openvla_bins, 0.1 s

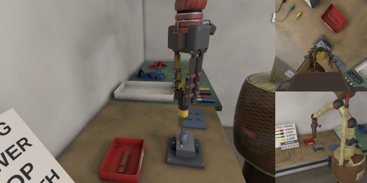R 128 7 474, 4 93 37, -57 -28 77, 31. Camera 412, -4 -93 -36

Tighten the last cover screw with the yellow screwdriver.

128 129 128 126 87 112 2
